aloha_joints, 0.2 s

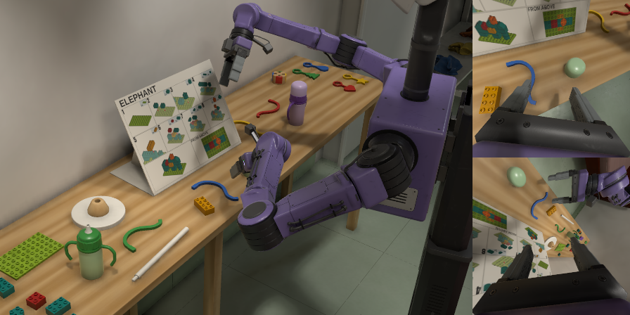R joints 83 46 115 73 85 105 141, 595 -186 297, 0 69 -72, -58 59 56, 74. L joints 60 33 97 116 16 69 22, 476 -47 86, 48 -47 -74, -72 -69 -3, 76. Torso joints 689. Base. Camera -16 1490 1120, 28 -81 -52, -94 -35 4
[1.052, 0.572, 1.695, 2.024, 0.285, 1.212, 0.386, 0.81, 1.457, 0.803, 2.000, 1.277, 1.490, 1.830, 2.466, 0.79, 0.689, 0.000, 0.000, 0.000]

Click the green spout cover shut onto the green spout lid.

[1.065, 0.480, 1.713, 1.771, 0.856, 0.905, -0.206, 0.85, 1.456, 0.803, 2.000, 1.277, 1.491, 1.829, 2.466, 0.79, 0.690, 0.000, 0.000, 0.000]
